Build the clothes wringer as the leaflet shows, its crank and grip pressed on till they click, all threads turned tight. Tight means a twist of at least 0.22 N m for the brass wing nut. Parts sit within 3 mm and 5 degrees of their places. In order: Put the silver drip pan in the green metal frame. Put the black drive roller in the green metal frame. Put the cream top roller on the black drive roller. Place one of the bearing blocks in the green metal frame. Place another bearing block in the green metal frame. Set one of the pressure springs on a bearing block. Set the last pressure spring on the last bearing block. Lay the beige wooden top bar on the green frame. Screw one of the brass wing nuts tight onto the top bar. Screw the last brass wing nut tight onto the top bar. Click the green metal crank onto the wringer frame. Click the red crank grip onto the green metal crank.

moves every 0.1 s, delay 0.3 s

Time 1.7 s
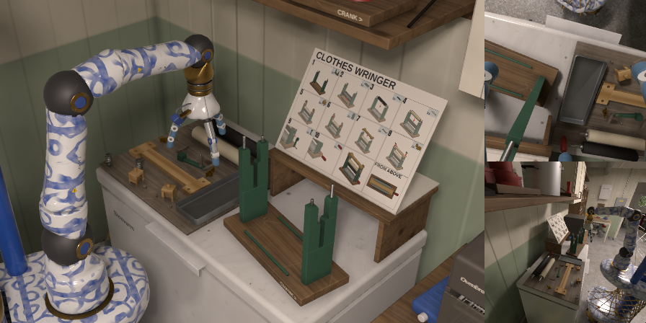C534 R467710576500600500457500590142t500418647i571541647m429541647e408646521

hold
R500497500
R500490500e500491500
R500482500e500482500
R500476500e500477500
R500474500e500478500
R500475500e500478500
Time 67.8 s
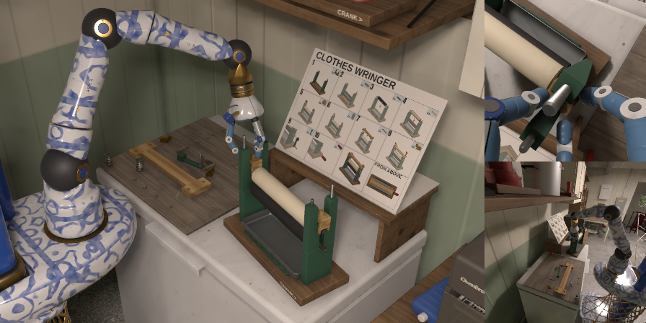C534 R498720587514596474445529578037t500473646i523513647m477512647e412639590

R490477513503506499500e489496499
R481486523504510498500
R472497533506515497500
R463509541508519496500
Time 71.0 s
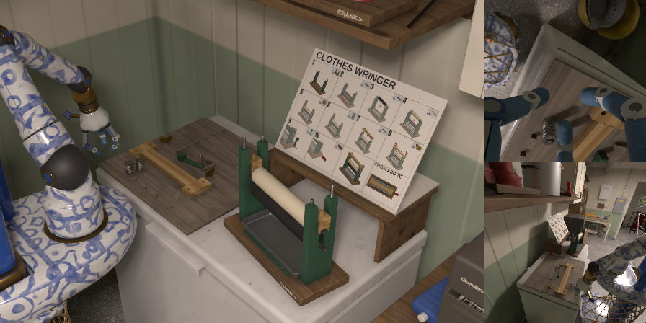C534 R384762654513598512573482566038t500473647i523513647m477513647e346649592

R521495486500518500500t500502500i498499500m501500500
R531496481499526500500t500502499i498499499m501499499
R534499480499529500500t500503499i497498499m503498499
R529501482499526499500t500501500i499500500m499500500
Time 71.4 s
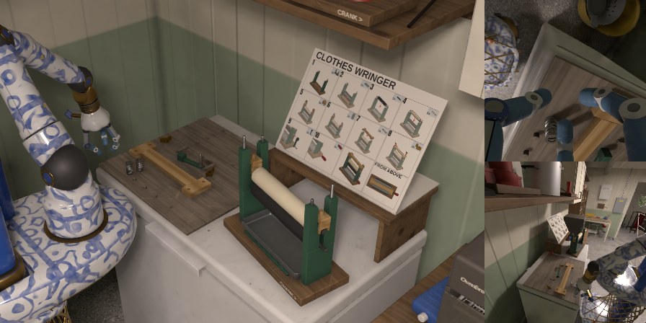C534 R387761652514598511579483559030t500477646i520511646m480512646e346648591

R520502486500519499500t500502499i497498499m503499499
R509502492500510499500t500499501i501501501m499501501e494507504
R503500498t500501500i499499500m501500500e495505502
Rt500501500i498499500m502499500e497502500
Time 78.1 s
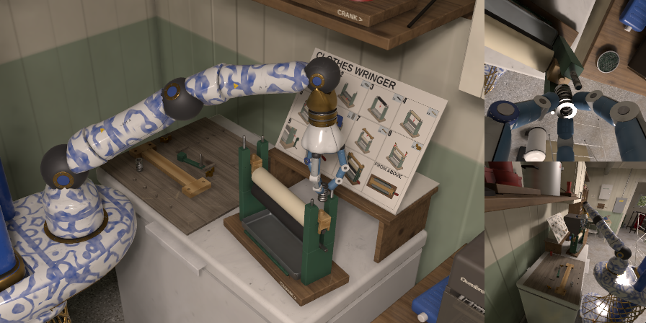C534 R537704526506599488553487416018t500484647i515509647m485509646e460667556

R500516500
R500515500
R500511500
R499505500
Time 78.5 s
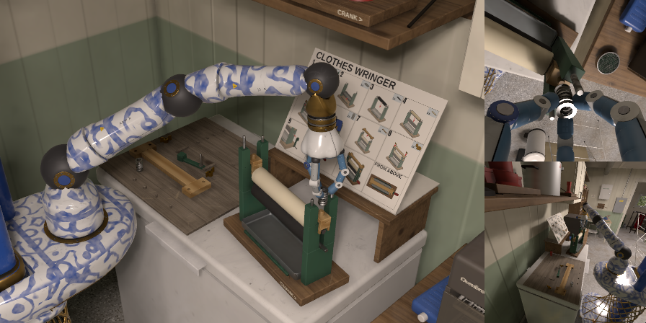C534 R537709525507599489553487416018t500484647i515509647m485509646e459666559

hold
R500500500
hold
hold
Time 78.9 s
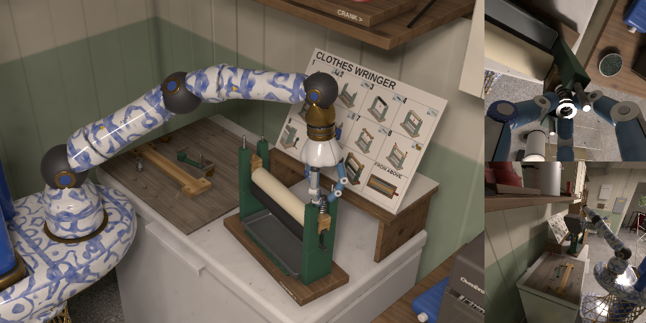C534 R537713525507599488553487416018t500484647i514509647m485509646e459666561

hold
Rt500502499i498499499m503498499
Rt500501500i499500500m501500500
Rt500499500i501500500m499500500
Rt500499500i502501500m499501500
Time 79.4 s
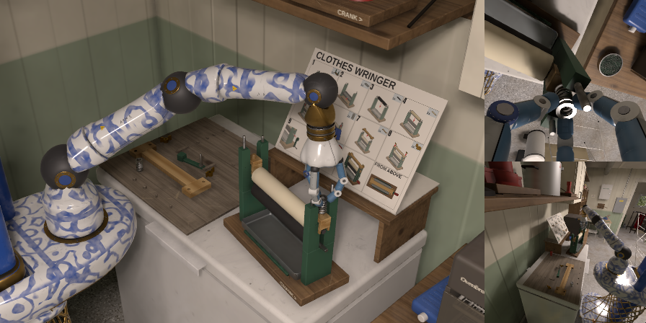C534 R537713525507599488553486416018t500484647i514509647m484509646e459666561

Rt500498500i503501500m498501500
Rt500497500i503502500m498502500
Ri504502501m497502500
Ri504502501m498501500
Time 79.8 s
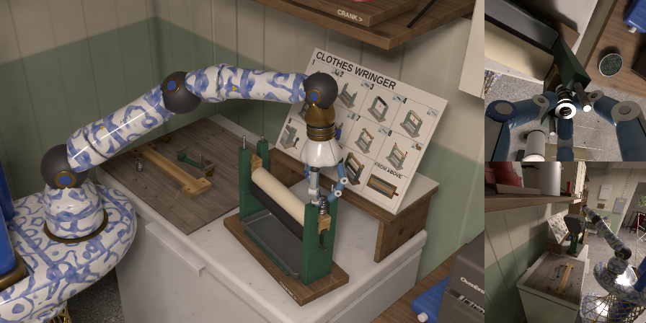C534 R537713525507599488553486416021t500482647i515509646m483510647e459666561

Rm498501500
Ri504502501
Ri504502501
Rm498500500
R500499500i504502501
R500496500i504502501
R500492500i504501501
R500487500i501499500m502499500
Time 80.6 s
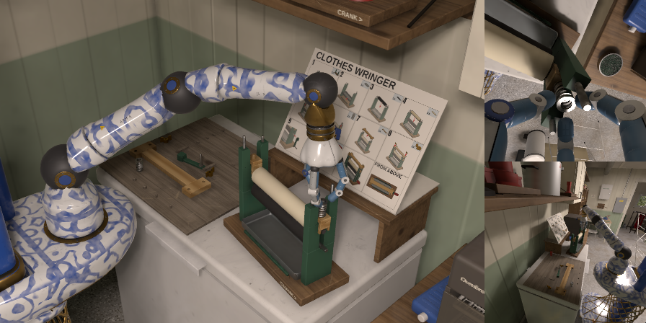C534 R537712525507599488553486416026t500479647i517511646m481511646e459666561

R498482501i498499500
R492478504501497501500i498499500
R482477511501492501500i498499500
R467482522500486502500
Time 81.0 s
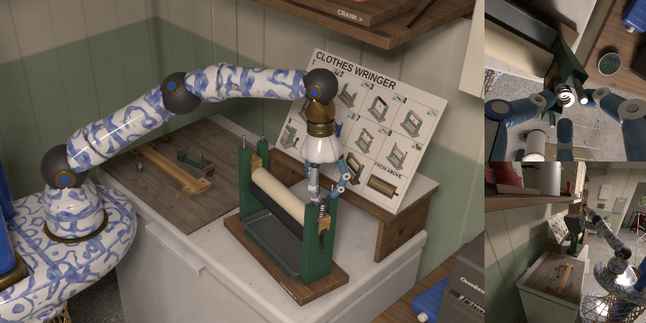C534 R537708525507599488553486416028t500479647i521512647m480511646e459666559

R453490531500480503500e455460547
R444499536500476504500
R440505537500474504500
R439510538499474504500
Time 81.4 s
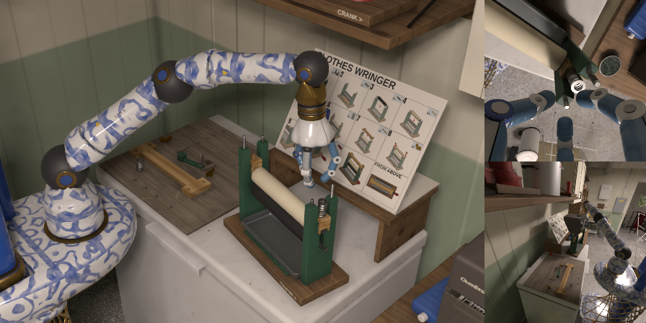C534 R527701532507599490565488425026t500479647i518511647m482510646e447653570

R440514539500474505500
R442517541500474505500
R444520542500474505500e442476480
R446523544500474504500e450481467
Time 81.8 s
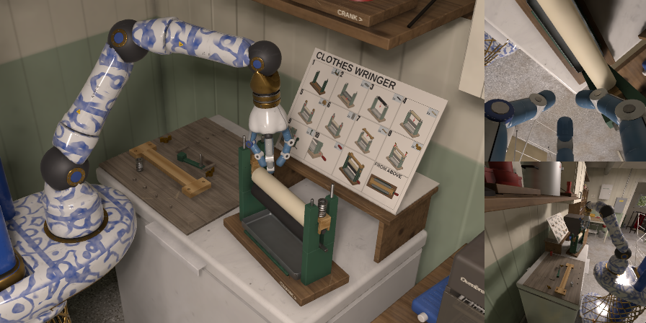C534 R503704547507599492588490454026t500479647i518511647m482510646e419637579

R449526545500475504500
R452531545501475504500
R454533546501476504500e497496447
R456532548501476503500e501499478
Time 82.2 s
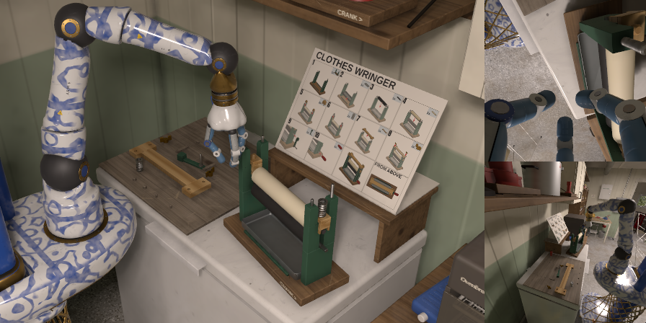C534 R480713565505600494599495490026t500479647i518511647m482510646e397628564

R457531550501477503500e498500504
R457532551502476503500e496500521
R459531550502477502500
R460530552502477502500
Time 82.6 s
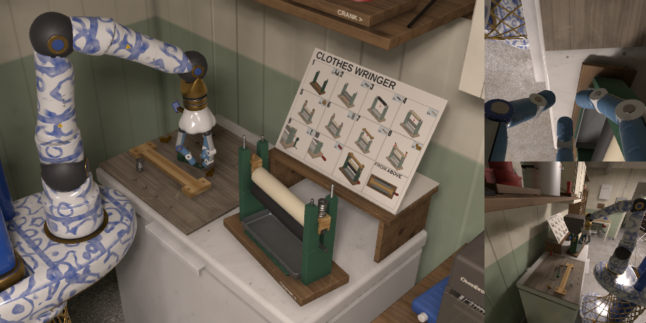C534 R460726585503600495597498526026t500479647i518511647m482510646e396627552

R460530553502477502500
R460531553502477502500
R460530553503476502500
R460529553503476502500e485514543
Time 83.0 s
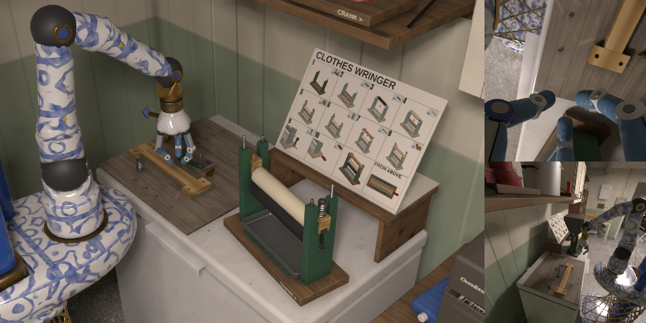C534 R443739606501600497583501556026t500479647i518511647m482510646e391628569

R460528553503476502500e485516541
R460527552503476501500
R464525547503478501500
R471520536502483501500
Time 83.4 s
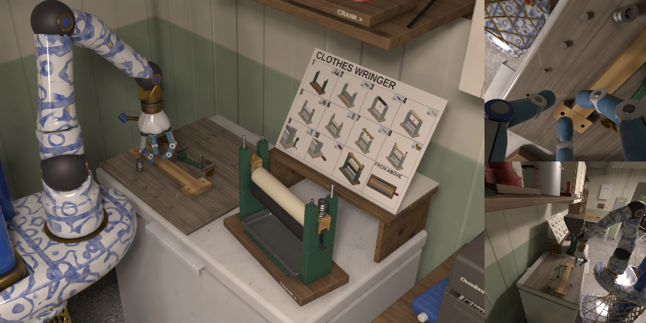C534 R426752627500600499559501581026t500479647i518511647m482510646e385634588

R481513524502489501500
R492506512502495501500
hold
hold
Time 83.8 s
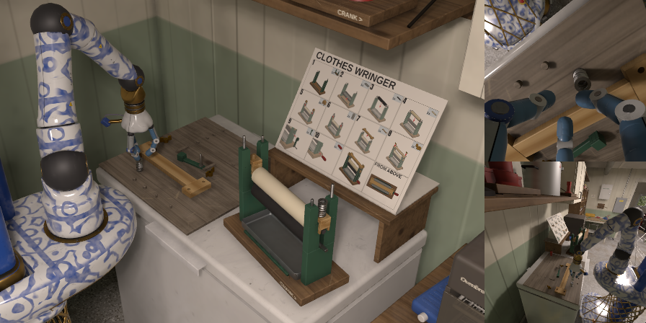C534 R412761644500600500534500594026t500479647i518511647m482510646e381640598

R500500500
R500503501t500498500i501501500m499501501
R501511502500499500500
R501517502m499501500
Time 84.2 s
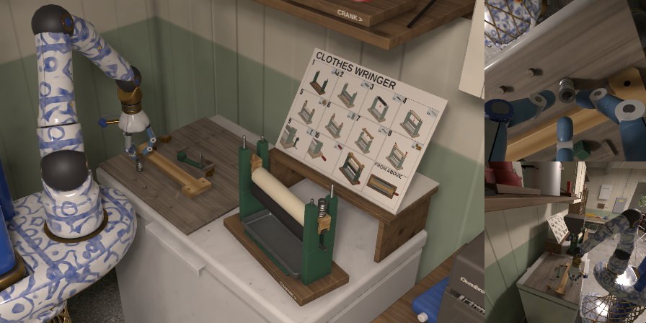C534 R411762646499600502532499595026t500479647i518511647m482510646e381640598

R501516501i501500500
R500512500
hold
hold
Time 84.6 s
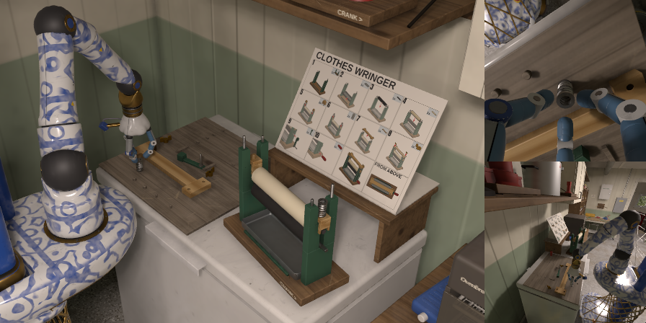C534 R411767647499600501531499595028t500478647i519511647m481511647e382643603

hold
hold
Rt500503499i498499500m501499500
Rt500506499i495497500m504498500
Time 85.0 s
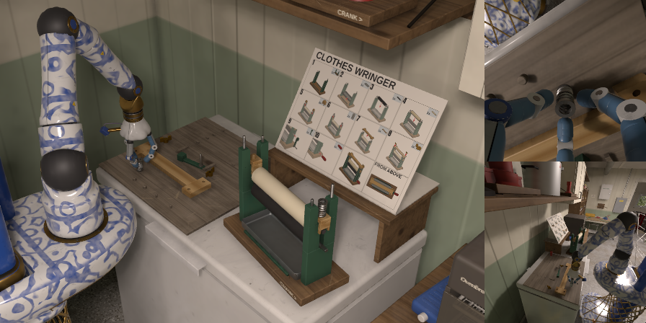C534 R411769647499600502531499595029t500477647i520511647m481511646e382643603

hold
Rt500505500i495497500m504498500
Rt500504500i495497499m504498500
Rt500499500i498499499m501500500
Rt500503498i495497497m505497497
